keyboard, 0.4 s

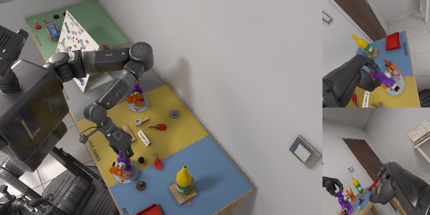R -413 1068 408, 92 -4 38, 34 -41 -85, 20, tips 17 22 106, 17 72 108, 6 44 74, -10 41 66, -21 39 59. L -163 1009 584, 0 100 0, -88 -1 48, 19, tips 13 -29 124, 23 -62 125, 6 -64 124, -11 -43 56, -22 -42 51. Base. Camera 1168, 0 77 64, 100 0 0

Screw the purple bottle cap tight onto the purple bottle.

R> w1 L> a1 f1 w2 e39 x14 thumb 2 -1 0
